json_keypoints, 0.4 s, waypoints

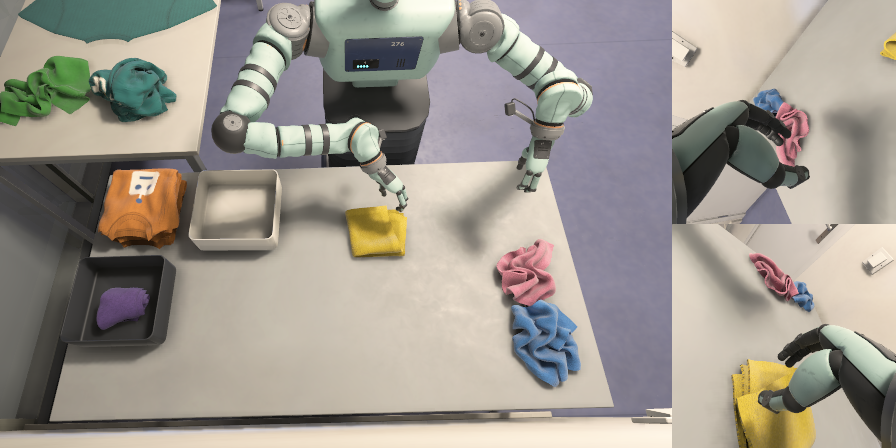R 434 20 845, 10 5 -99, 72 69 11, 43, tips 13 13 104, 17 68 105, 3 69 105. L 446 311 961, -9 0 -100, -99 8 9, 39, tips 13 -14 104, 18 -65 105, 3 -65 105. Base. Camera 948 -107 1797, -42 -2 -91, 2 100 -3
{"right": {"points": [422.1, 13.8, 964.0, 411.3, -1.7, 841.3, 456.6, 42.0, 848.2], "thumb": [13.0, 12.9, 104.2], "index": [17.4, 68.4, 105.4], "middle": [3.4, 69.2, 105.1]}, "left": {"points": [456.6, 310.4, 1080.3, 417.0, 313.3, 963.3, 475.6, 308.3, 958.2], "thumb": [12.7, -13.6, 104.4], "index": [17.6, -65.1, 105.3], "middle": [3.0, -65.2, 105.1]}, "base": [0.0, 0.0, 0.000]}

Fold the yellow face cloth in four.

{"right": {"points": [384.0, 8.8, 969.3, 379.1, 4.0, 846.3, 430.2, 25.1, 856.2], "thumb": [13.0, 16.9, 104.5], "index": [17.4, 62.9, 104.9], "middle": [3.4, 65.5, 105.6]}, "left": {"points": [456.8, 310.5, 1080.1, 417.1, 313.5, 963.1, 475.6, 308.5, 958.0], "thumb": [12.8, -13.4, 104.4], "index": [17.6, -65.8, 105.3], "middle": [3.0, -65.3, 105.0]}, "base": [0.1, 0.0, 0.000]}
